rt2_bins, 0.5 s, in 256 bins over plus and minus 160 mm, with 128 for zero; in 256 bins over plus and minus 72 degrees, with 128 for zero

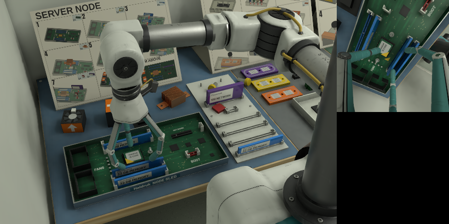R 432 138 900, 2 -1 -100, -100 -1 -2, 71, tips 0 -42 199, 36 21 199, -36 21 200. Camera -167 242 1575, 71 -23 -66, -33 -94 -2

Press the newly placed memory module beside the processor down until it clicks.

0 131 128 128 129 129 128 150 128 128 128 128 128 128 128 128 128
